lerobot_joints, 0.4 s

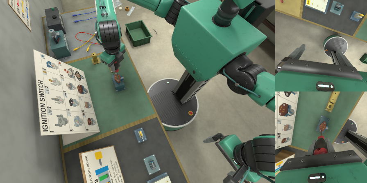R joints 113 36 -98 110 109 -89 138, 512 -120 209, 0 0 -100, -91 -42 0, 32. L joints 9 105 14 126 116 -99 39, 371 423 254, 0 0 -100, 0 -100 0, 110. Torso joints 579. Base. Camera 631 279 765, -24 -37 -90, -87 49 3
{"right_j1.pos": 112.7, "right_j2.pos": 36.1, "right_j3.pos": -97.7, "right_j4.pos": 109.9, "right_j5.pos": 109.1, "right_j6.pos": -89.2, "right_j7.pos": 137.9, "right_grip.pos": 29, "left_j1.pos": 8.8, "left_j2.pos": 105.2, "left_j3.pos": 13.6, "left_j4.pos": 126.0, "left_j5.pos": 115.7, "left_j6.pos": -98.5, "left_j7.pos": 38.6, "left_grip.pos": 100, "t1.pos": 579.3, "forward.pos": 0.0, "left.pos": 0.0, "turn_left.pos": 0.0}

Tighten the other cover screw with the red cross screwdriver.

{"right_j1.pos": 112.4, "right_j2.pos": 36.2, "right_j3.pos": -95.5, "right_j4.pos": 109.4, "right_j5.pos": 109.6, "right_j6.pos": -91.3, "right_j7.pos": 126.7, "right_grip.pos": 7, "left_j1.pos": 8.9, "left_j2.pos": 105.1, "left_j3.pos": 13.5, "left_j4.pos": 126.0, "left_j5.pos": 115.7, "left_j6.pos": -98.6, "left_j7.pos": 38.6, "left_grip.pos": 100, "t1.pos": 579.2, "forward.pos": 0.0, "left.pos": -0.2, "turn_left.pos": 0.0}
